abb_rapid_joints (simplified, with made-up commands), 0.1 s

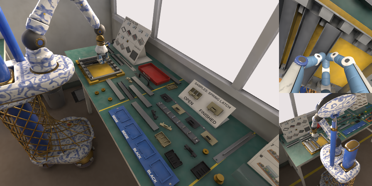R joints -26 36 -22 120 29 30 72, 446 59 42, -1 2 -100, 0 -100 -2, 0, tips 0 -8 146, 5 4 146, -5 4 146. Torso joints 591. Base. Camera 89 -990 677, 43 62 -66, 85 -53 6
MoveAbsJ [-26.4,35.6,-22.2,120.0,29.1,30.3,72.1], v10, fine, tool0;
g_MoveTo 0.0;
Set_thumb [0.0,-7.8,145.6];
Set_index [5.3,4.0,145.5];
Set_middle [-5.1,4.1,145.7];
Set_torso [591.3];
Set_base [0.0,0.0,0.0];

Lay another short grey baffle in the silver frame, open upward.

MoveAbsJ [-26.8,35.2,-22.6,120.0,28.7,30.7,72.5], v40, fine, tool0;
g_MoveTo 15.0;
Set_thumb [0.0,9.3,135.3];
Set_index [-15.4,-9.1,129.5];
Set_middle [15.6,-9.4,129.1];
